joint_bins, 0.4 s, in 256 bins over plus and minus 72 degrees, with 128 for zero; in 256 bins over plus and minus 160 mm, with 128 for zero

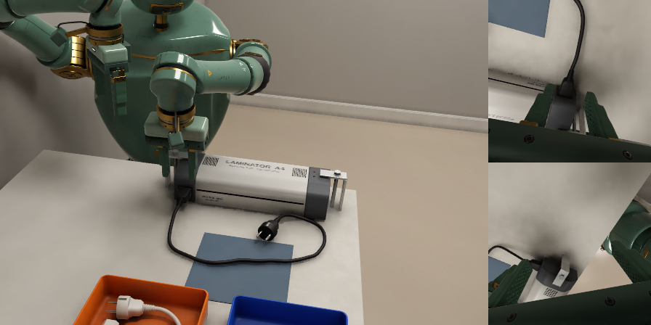R joints 152 24 -100 87 -97 123 -94, 538 -100 217, 0 0 -100, -91 -41 0, 110. L joints 124 -3 -80 39 152 -145 88, 656 36 113, -13 3 -99, -25 -97 0, 42. Torso joints 103. Camera 1531 26 639, -86 14 -50, 13 99 6

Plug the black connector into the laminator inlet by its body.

128 128 128 128 128 128 128 255 129 128 129 128 125 130 127 97 128
